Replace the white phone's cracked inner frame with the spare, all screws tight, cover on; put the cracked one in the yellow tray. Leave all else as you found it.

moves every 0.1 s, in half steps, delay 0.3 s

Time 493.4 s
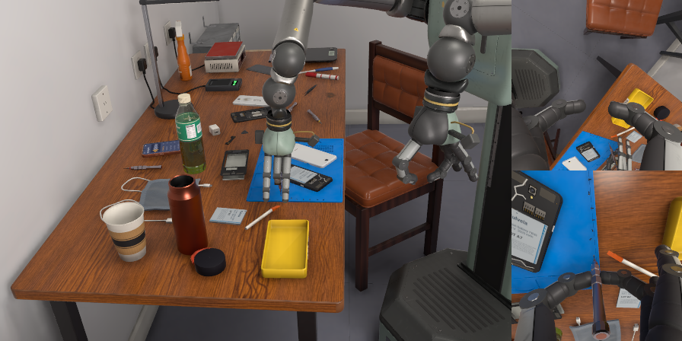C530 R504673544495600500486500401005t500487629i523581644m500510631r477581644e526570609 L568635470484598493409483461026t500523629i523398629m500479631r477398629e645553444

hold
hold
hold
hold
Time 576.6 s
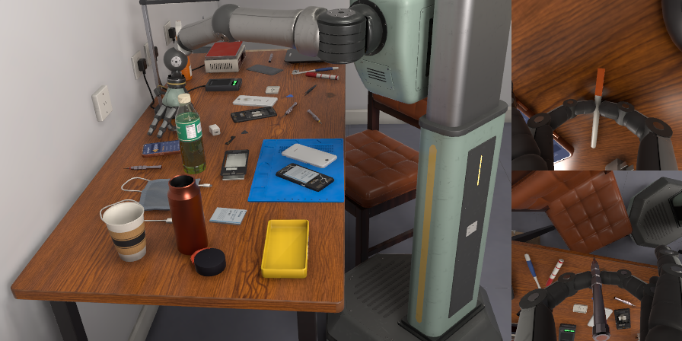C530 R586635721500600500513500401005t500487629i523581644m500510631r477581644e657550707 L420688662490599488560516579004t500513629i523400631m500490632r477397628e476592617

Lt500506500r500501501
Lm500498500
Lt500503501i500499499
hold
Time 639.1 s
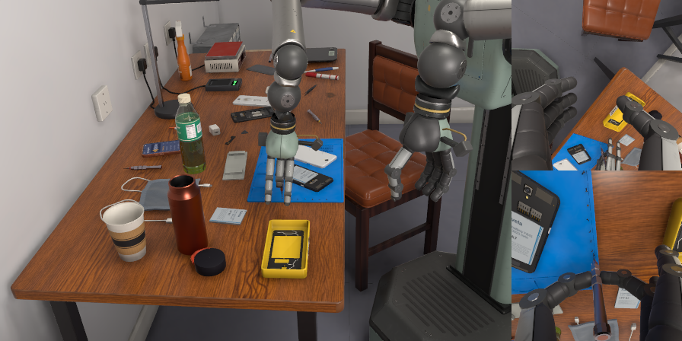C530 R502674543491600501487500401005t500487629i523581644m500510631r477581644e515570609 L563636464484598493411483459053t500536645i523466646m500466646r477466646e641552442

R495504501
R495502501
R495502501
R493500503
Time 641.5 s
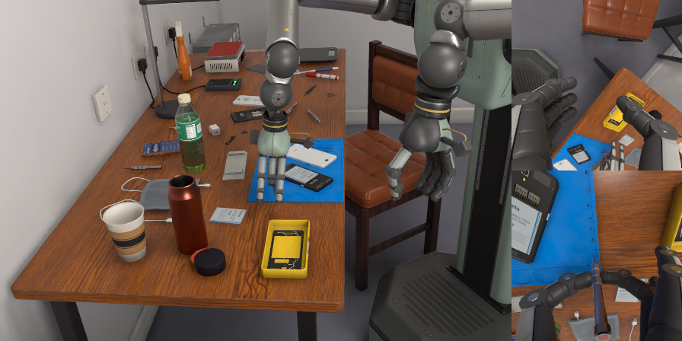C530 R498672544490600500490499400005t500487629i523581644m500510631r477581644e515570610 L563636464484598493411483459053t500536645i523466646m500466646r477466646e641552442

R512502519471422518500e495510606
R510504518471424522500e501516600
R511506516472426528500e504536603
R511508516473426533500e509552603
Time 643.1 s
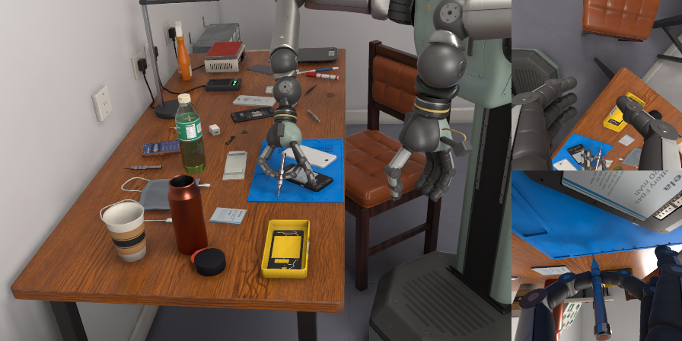C530 R502676552486576437598500478005t500487629i523581644m500510631r477581644e519586664 L563636465484598493411483459053t500536645i523466646m500466646r477466646e641552442

hold
hold
R501500503
R500502504
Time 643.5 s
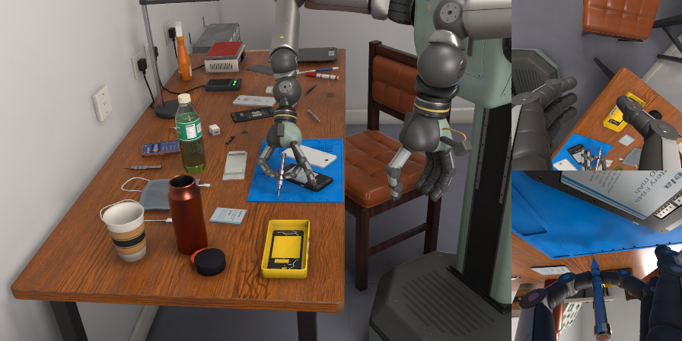C530 R502676551486576437598500478005t500487629i523581644m500510631r477581644e519586664 L563636465484598493411483459053t500536645i523466646m500466646r477466646e641552442

R499504502
hold
R501500498
R501500498
hold
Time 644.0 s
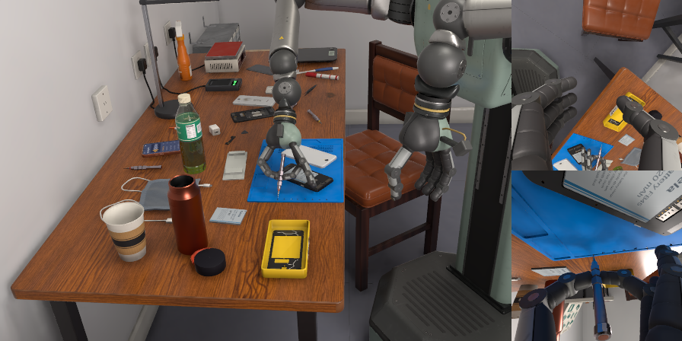C530 R502677551486576437598500478005t500487629i523581644m500510631r477581644e519586664 L563636465484598493411483459053t500536645i523466646m500466646r477466646e641552442

hold
hold
R502496501
R501494503
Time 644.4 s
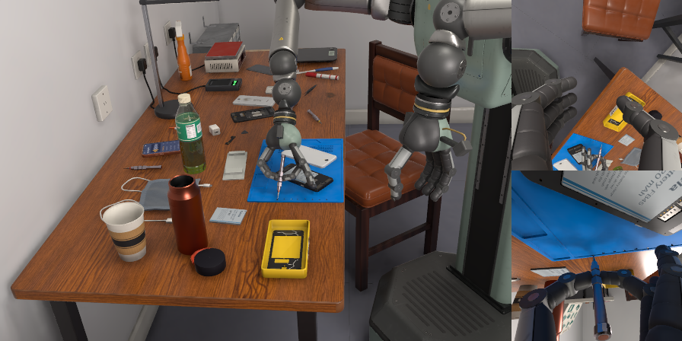C530 R502677551486576437598500478005t500487629i523581644m500510631r477581644e519586664 L563636465484598493411483459053t500536645i523466646m500466646r477466646e641552442

R502492504
R502490504
hold
R502496501
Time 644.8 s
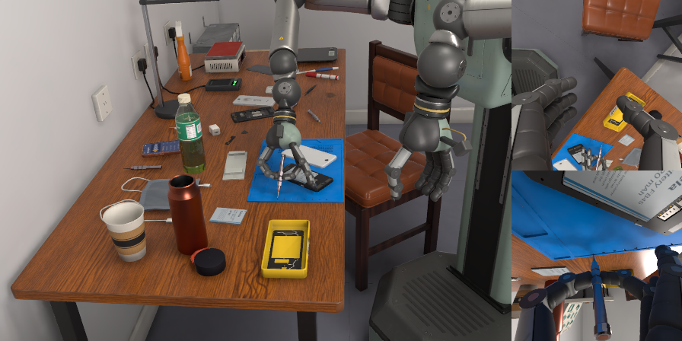C530 R502677551486576437598500478005t500487629i523581644m500510631r477581644e519586664 L563636465484598493411483459053t500536645i523466646m500466646r477466646e641552442

hold
hold
hold
hold
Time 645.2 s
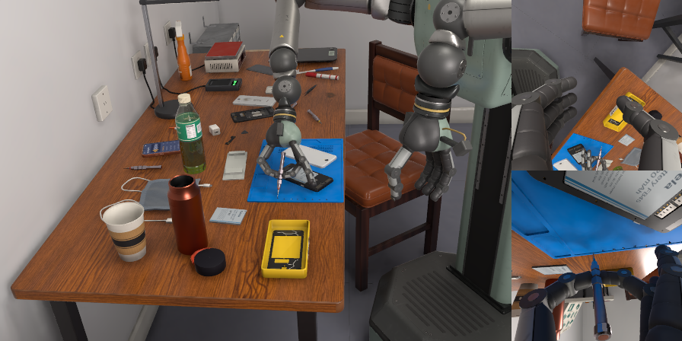C530 R502676552486576437598500478005t500487629i523581644m500510631r477581644e519586664 L563636465484598493411483459053t500536645i523466646m500466646r477466646e641552442

hold
hold
hold
R504492493511528481500
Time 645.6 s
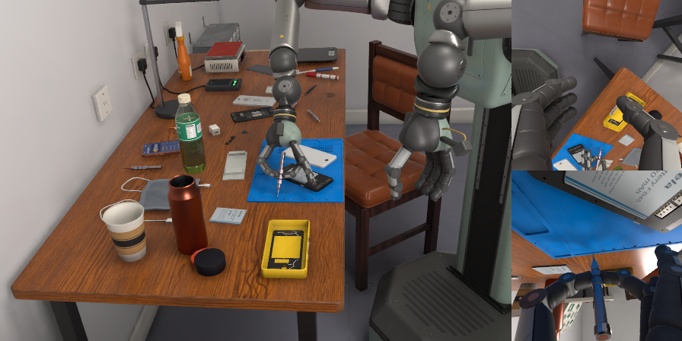C530 R502676552486576437598500478005t500487629i523581644m500510631r477581644e519586664 L563636465484598493411483459053t500536645i523466646m500466646r477466646e641552442

R505488484521556461500
R505486480524568459500e472460407
R502488480525572461500e476460400
R502490480526574464500e481470395
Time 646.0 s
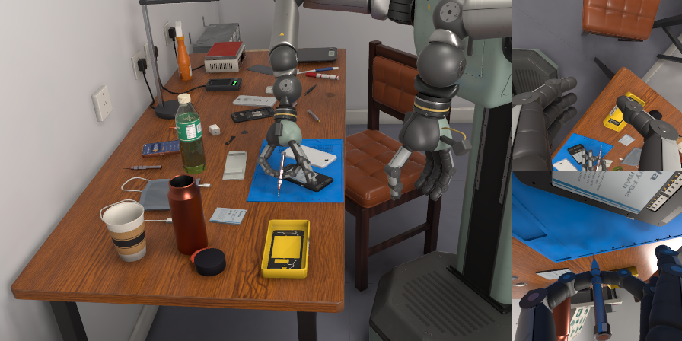C530 R502675550486582445591489459005t500487629i523581644m500510631r477581644e517583658 L563635465484598493411483459053t500536645i523466646m500466646r477466646e641552442

R501492482527576470500e486474390
R501494482529576475500
R500494481528578480500
R500498484528578484500
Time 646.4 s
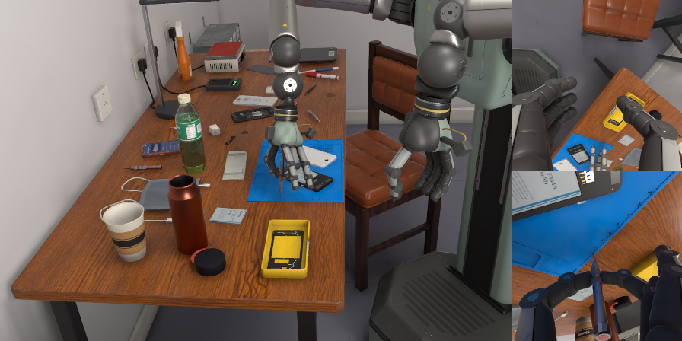C530 R502673546486596474544482412005t500487629i523581644m500510631r477581644e512576636 L563636465484598493411483459053t500536645i523466646m500466646r477466646e641552442

R499500486528574489500e513494392
R500500493518548492500m500467469e514492422
hold
hold
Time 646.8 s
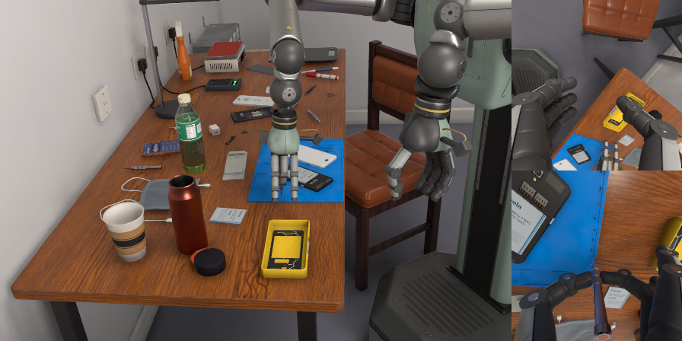C530 R502673543490599498495497400005t500487629i523581644m500510631r477581644e513574613 L563636464484598493411483459053t500536645i523466646m500466646r477466646e641552442

R500498504499498502500
hold
hold
hold
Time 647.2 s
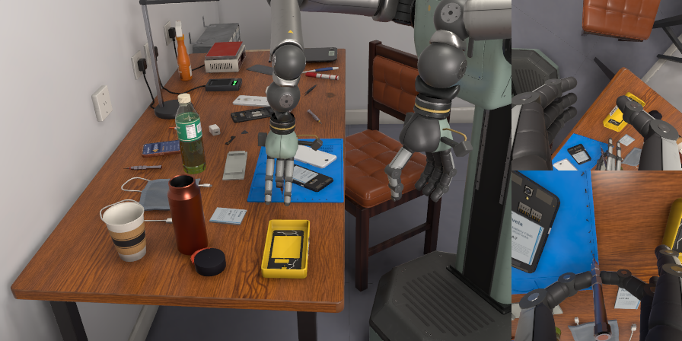C530 R502673543491600501487500401005t500487629i523581644m500510631r477581644e514573610 L563635465484598493411483459053t500536645i523466646m500466646r477466646e641552442

hold
hold
R501500503
hold
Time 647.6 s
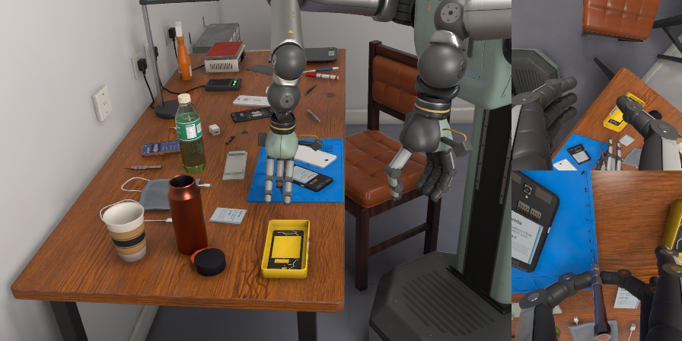C530 R502673543491600501488500401005t500487629i523581644m500510631r477581644e514573610 L563636464484598493411483458053t500536645i523466646m500466646r477466646e641552442

hold
hold
hold
hold
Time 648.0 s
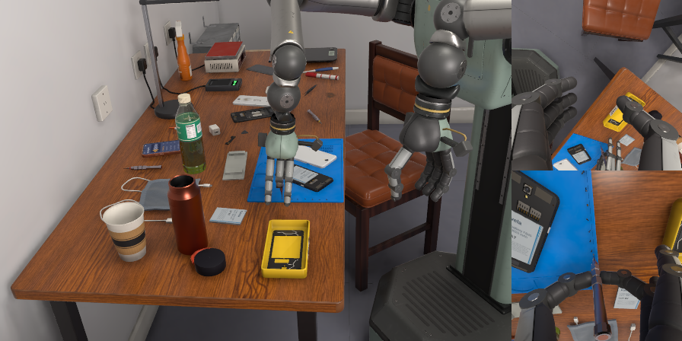C530 R502674543491600501488500401005t500487629i523581644m500510631r477581644e514574610 L563636464484598493411483458053t500536645i523466646m500466646r477466646e641552442

R501498503
hold
hold
hold
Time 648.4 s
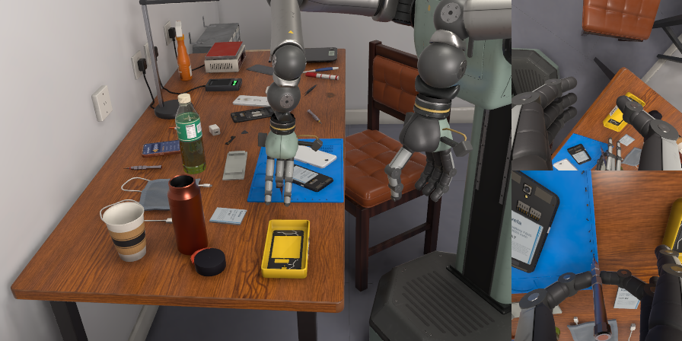C530 R502674543491600501488500401005t500487629i523581644m500510631r477581644e514574610 L563636464484598493411483459053t500536645i523466646m500466646r477466646e641552442

hold
hold
hold
R498502503
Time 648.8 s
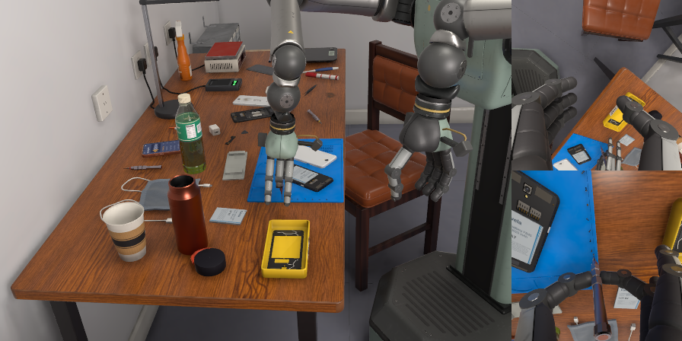C530 R502674543491600501488500401005t500487629i523581644m500510631r477581644e514574610 L563636464484598493411483459053t500536645i523466646m500466646r477466646e641552442

R495504504500502500500
R495504504
R493504503
R493504503
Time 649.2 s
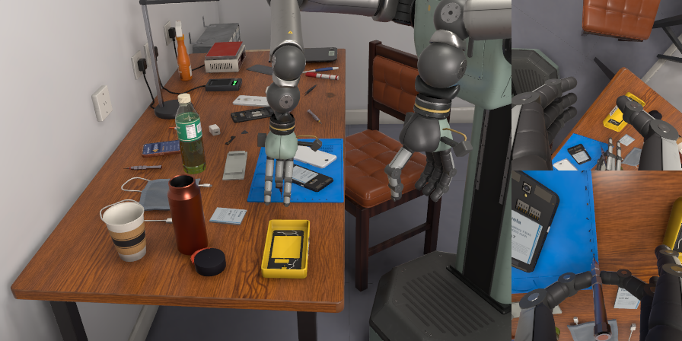C530 R501674543491600501487500401005t500487629i523581644m500510631r477581644e514574610 L563636464484598493411483459053t500536645i523466646m500466646r477466646e641552442

R496502502
R496502502
R495500501
R496500500
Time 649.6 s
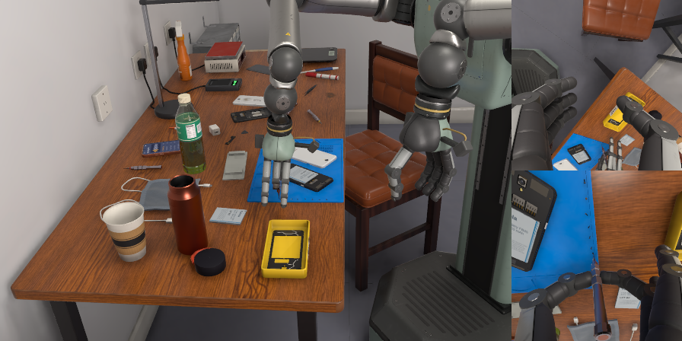C530 R500675543491600502487500401005t500487629i523581644m500510631r477581644e514575610 L563636464484598493411483459053t500536645i523466646m500466646r477466646e641552442

R498498499
R499498497
R500498496
R499498497
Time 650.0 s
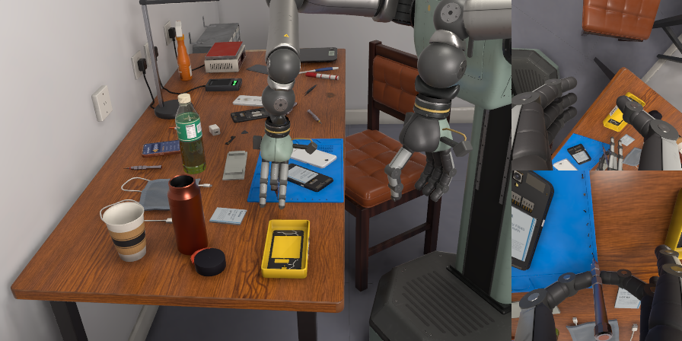C530 R499675543491600502487500401005t500487629i523581644m500510631r477581644e514575609 L563636464484598493411483459053t500536645i523466646m500466646r477466646e641552442

R499496497
R500492500
R499488502
R497486512
